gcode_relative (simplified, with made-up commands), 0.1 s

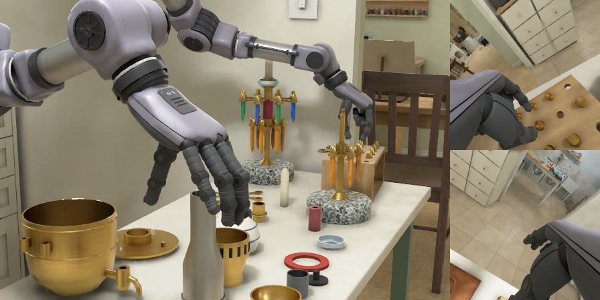R 600 -440 270, 0 0 -100, 100 0 0, 96, tips 15 -12 123, 26 105 124, 5 106 125, -16 106 122, -40 102 103. L 465 625 150, 0 0 -100, -98 -20 0, 13, tips 15 -27 125, 22 -66 125, 5 -44 74, -11 -40 66, -27 -38 59. Base. Camera 989 -1107 506, -45 86 -22, 88 47 1

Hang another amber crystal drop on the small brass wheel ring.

T2 G91 G1 X0.1 Y-0.1 Z-9.2
